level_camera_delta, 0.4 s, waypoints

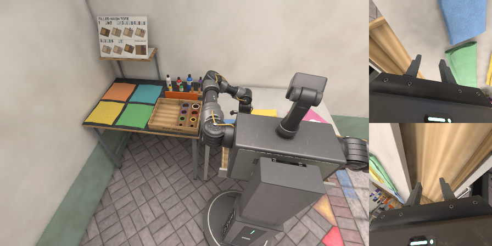R 666 1040 560, -34 82 45, 20 54 -82, 45. L 366 1002 821, 12 99 -6, 68 -4 73, 46. Base. Camera 1855, -4 74 67, 100 6 0

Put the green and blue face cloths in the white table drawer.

R520486625494449481500 L521504535509546493500 B500500500
